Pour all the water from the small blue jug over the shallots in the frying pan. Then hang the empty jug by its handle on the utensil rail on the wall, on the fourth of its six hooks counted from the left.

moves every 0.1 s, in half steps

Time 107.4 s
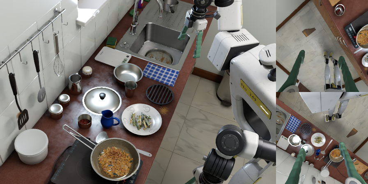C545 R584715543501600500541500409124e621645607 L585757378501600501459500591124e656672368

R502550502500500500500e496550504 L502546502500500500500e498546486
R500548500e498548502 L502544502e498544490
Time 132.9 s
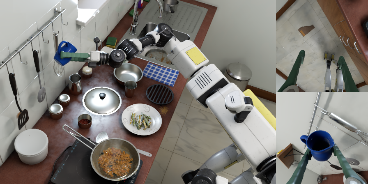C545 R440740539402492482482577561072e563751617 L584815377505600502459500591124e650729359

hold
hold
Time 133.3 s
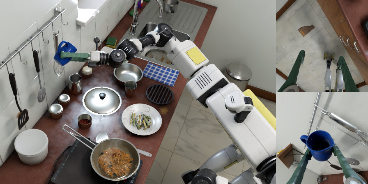C545 R440740539402492482482577561072e563751617 L584815377505600502459500591124e650729359

hold
hold
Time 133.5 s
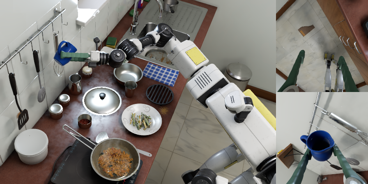C545 R440740539402492482482577561072e563751617 L584815377505600502459500591124e650729359

hold
hold
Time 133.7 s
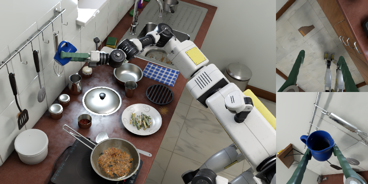C545 R440740539402492482482577561072e563751617 L584815377505600502459500591124e650729359

hold
hold
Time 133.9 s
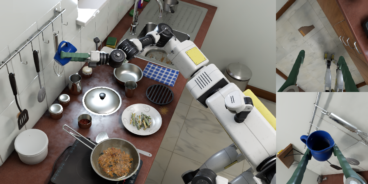C545 R440740539402492482482577561072e563751617 L584815377505600502459500591124e650729359

hold
hold
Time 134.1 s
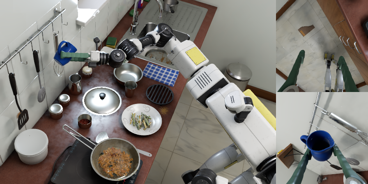C545 R440740539402492482482577561072e563751617 L584815377505600502459500591124e650729359

hold
hold
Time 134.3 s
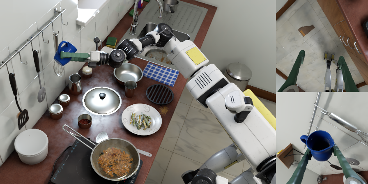C545 R440740539402492482482577561072e563751617 L584815377505600502459500591124e650729359

hold
hold
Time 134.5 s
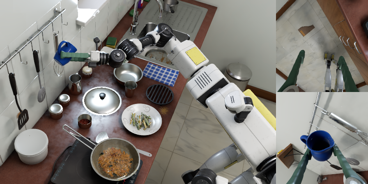C545 R440740539402492482482577561072e563751617 L584815377505600502459500591124e650729359

hold
hold
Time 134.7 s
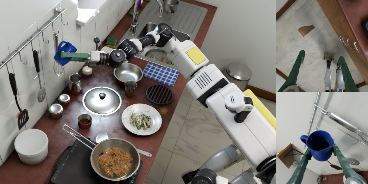C545 R440740539402492482482577561072e563751617 L584815377505600502459500591124e650729359

hold
hold
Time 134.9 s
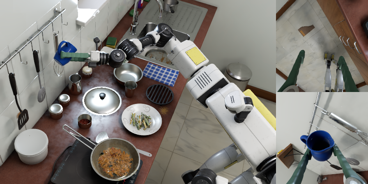C545 R440740539402492482482577561072e563751617 L584815377505600502459500591124e650729359

hold
hold
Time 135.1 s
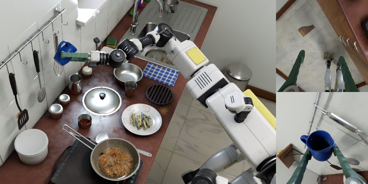C545 R440740539402492482482577561072e563751617 L584815377505600502459500591124e650729359

hold
hold
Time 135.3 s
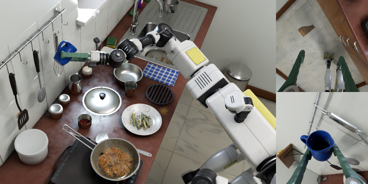C545 R440740539402492482482577561072e563751617 L584815377505600502459500591124e650729359

hold
hold
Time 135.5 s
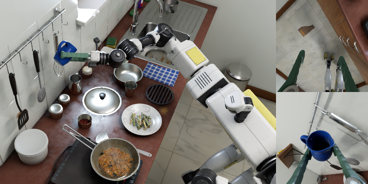C545 R440740539402492482482577561072e563751617 L584815377505600502459500591124e650729359

hold
hold
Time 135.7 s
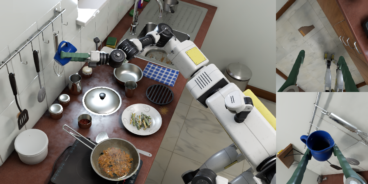C545 R440740539402492482482577561072e563751617 L584815377505600502459500591124e650729359

hold
hold
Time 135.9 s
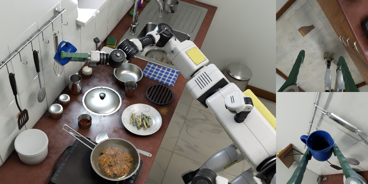C545 R440740539402492482482577561072e563751617 L584815377505600502459500591124e650729359

hold
hold
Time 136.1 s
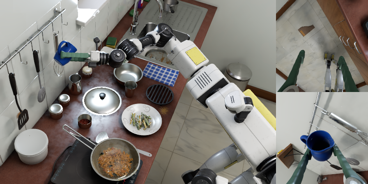C545 R440740539402492482482577561072e563751617 L584815377505600502459500591124e650729359

hold
hold
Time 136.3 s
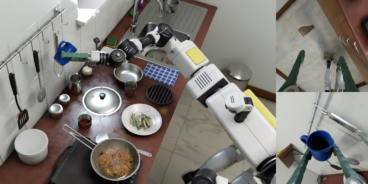C545 R440740539402492482482577561072e563751617 L584815377505600502459500591124e650729359

hold
hold
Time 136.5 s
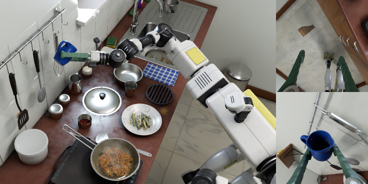C545 R440740539402492482482577561072e563751617 L584815377505600502459500591124e650729359

hold
hold
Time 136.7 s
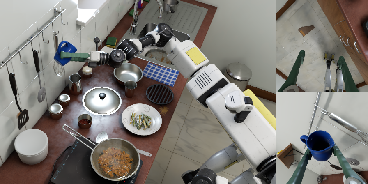C545 R440740539402492482482577561072e563751617 L584815377505600502459500591124e650729359

hold
hold
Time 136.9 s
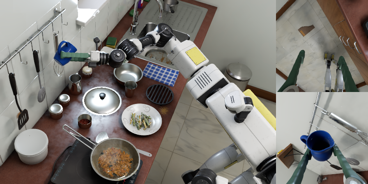C545 R440740539402492482482577561072e563751617 L584815377505600502459500591124e650729359

hold
hold
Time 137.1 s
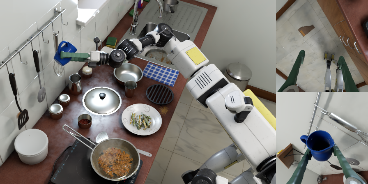C545 R440740539402492482482577561072e563751617 L584815377505600502459500591124e650729359

hold
hold
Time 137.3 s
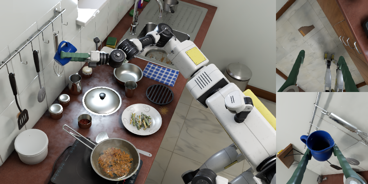C545 R440740539402492482482577561072e563751617 L584815377505600502459500591124e650729359

hold
hold
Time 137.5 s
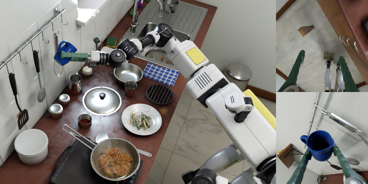C545 R440740539402492482482577561072e563751617 L584815377505600502459500591124e650729359

R500500500
R492500502
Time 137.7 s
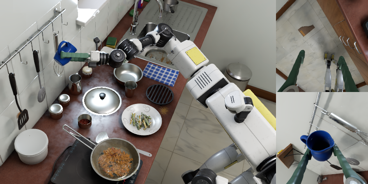C545 R440740539402492482482577561072e563751616 L584815377505600502459500591124e650729359

R482500506
R466502510498502502500
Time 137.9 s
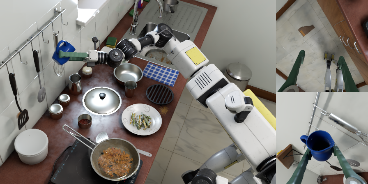C545 R437740540402492482482577561072e563751616 L584815377505600502459500591124e650729359

R452504512
R450504512500502502500
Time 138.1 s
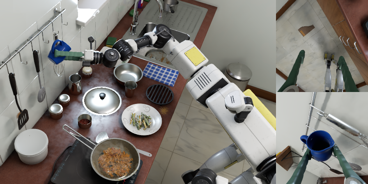C545 R433741541402491483482578560072e561751614 L584815377505600502459500591124e650729359

R456500512
R464498512
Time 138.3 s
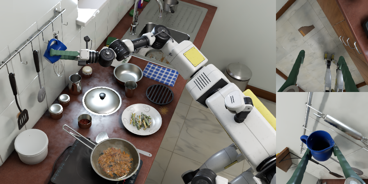C545 R426741543402491483482577561072e559751611 L584815377505600502459500591124e650729359

R470498512
R474500512
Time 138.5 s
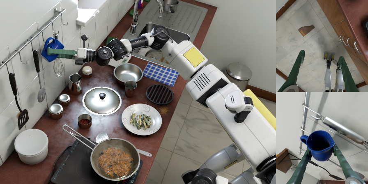C545 R424741544402490483482578561072e558751610 L584815377505600502459500591124e650729359

R474500510
R480500508
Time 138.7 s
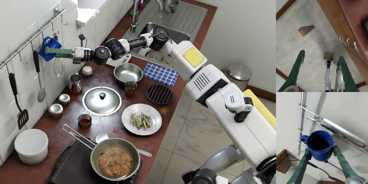C545 R420741545402490483482577561072e557751608 L584815377505600502459500591124e650729359

R488502504
R496508502
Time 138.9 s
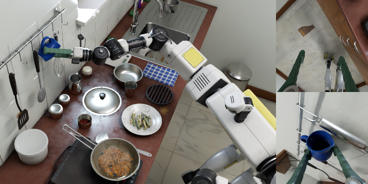C545 R419742546402490483482577561072e557751608 L584815377505600502459500591124e650729359

R498514502
R500520502
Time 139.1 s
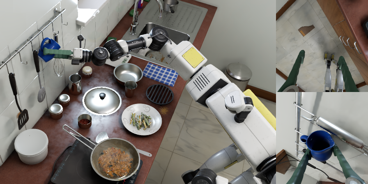C545 R419744546402490483482577561072e556751608 L584815377505600502459500591124e650729359

R500520500
R502514500
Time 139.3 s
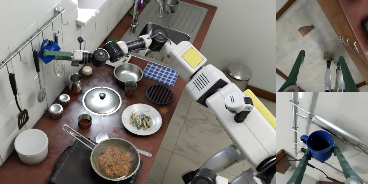C545 R419746546402490483482577561072e556752608 L584815377505600502459500591124e650730359

R502508500
hold
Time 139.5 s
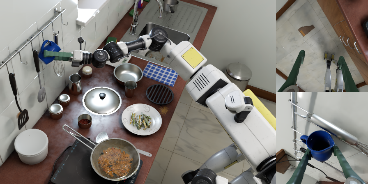C545 R419747546402490483482578561072e556753608 L584815377505600502459500591124e650730359

R500502498
hold
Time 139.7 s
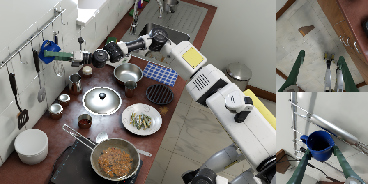C545 R419747546402490483482578560072e556753608 L584815377505600502459500591124e650729359

hold
R500502500500500500500
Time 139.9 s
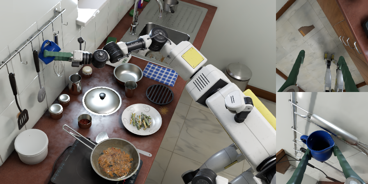C545 R419747546402490483482578560072e556753608 L584815377505600502459500591124e650729359

hold
R500502500500500500524
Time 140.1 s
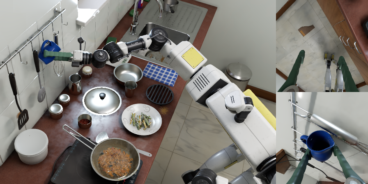C545 R419747546402490483482578560072e556753608 L584815377505600502459500591124e650730359

hold
hold
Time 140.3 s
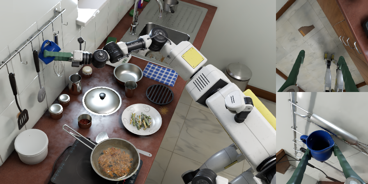C545 R419747546402490483482578560078e556753608 L584815377505600502459500591124e650730359

hold
hold
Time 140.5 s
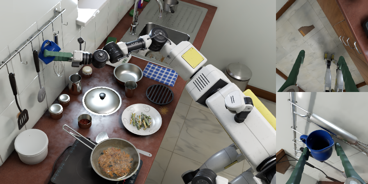C545 R419747546402490483482578560096e556753608 L584815377505600502459500591124e650730359

hold
R502500500
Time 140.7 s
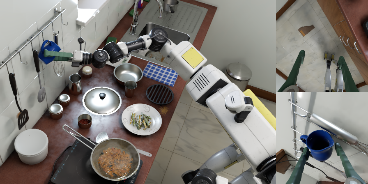C545 R419747546402490483482578560096e556753608 L584815377505600502459500591124e650730359

R506500500
R512500502
